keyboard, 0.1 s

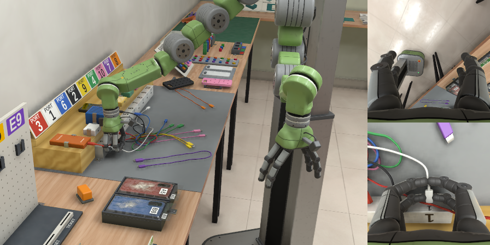R -239 873 1683, 8 100 0, -21 2 -98, 0, tips 18 -8 132, 18 5 131, -18 14 129, -18 -13 130. L 296 638 1111, 0 100 0, -93 0 -38, 126, tips 18 74 147, 18 -74 147, -18 -74 147, -18 74 147. Base. Camera 893, 1 41 91, 100 -3 0

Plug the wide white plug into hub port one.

R> r3 s1
